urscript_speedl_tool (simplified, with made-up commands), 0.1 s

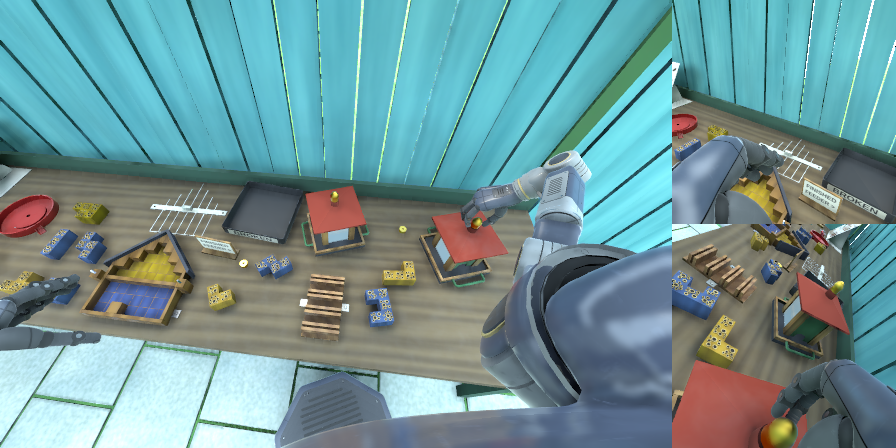R 411 631 456, 0 100 0, -99 0 17, 31, tips 15 23 124, 24 70 125, 6 70 125, -10 40 66, -22 39 60. L -429 444 143, 45 73 51, 63 14 -76, 96, tips 15 12 123, 21 -106 124, 4 -106 125, -13 -107 122, -28 -104 102. Base. Head -18 54. Camera 1652, 0 81 58, 100 0 0

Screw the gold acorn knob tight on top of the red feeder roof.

right: speedl(in_tool([-0.001, 0.006, -0.004, 0.00, 0.00, -0.04]), a=5)
right: rq_move(172)
right: set_thumb([0.000, 0.000, 0.000])
right: set_index([0.000, 0.000, 0.000])
right: set_middle([0.000, 0.000, 0.000])
right: set_ring([0.000, 0.000, 0.000])
right: set_little([0.000, 0.000, 0.000])
left: speedl(in_tool([0.000, 0.000, 0.000, 0.00, 0.00, 0.00]), a=5)
left: rq_move(0)
left: set_thumb([0.000, 0.000, 0.000])
left: set_index([0.000, 0.000, 0.000])
left: set_middle([0.000, 0.000, 0.000])
left: set_ring([0.000, 0.000, 0.000])
left: set_little([0.000, 0.000, 0.000])
set_base([0.000, 0.000, 0.00])
set_head([0.00, 0.00])
